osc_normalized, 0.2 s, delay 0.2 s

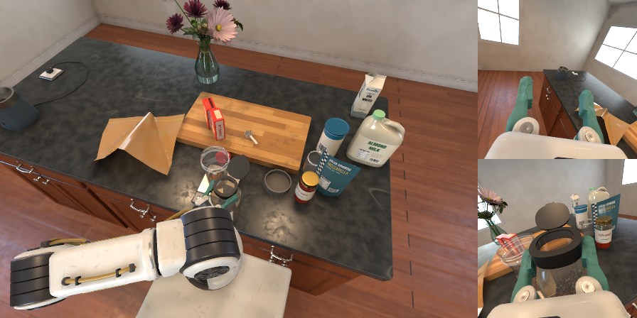R 127 -402 224, -32 -95 0, -95 32 0, 70. L 547 -22 479, 91 -42 -2, -42 -91 -1, 72. Camera -34 -69 914, 18 -55 -81, -95 -32 0

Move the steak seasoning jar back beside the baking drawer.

[-0.242, -0.103, -0.030, -0.001, -0.002, -0.106, -0.68, 0.001, -0.002, -0.001, 0.000, 0.000, 0.000, -1.00]
